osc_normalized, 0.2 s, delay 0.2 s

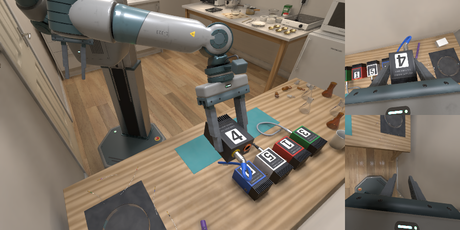R 379 102 329, 40 -6 -91, 56 -77 29, 42. L 543 687 284, 39 31 -87, 65 -76 2, 75. Camera 889 624 672, -72 -20 -67, -24 97 -4

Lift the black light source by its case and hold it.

[0.020, 0.052, 0.033, -0.060, -0.111, 0.190, 0.34, -0.062, -0.219, 0.030, -0.036, -0.018, -0.224, -0.01]
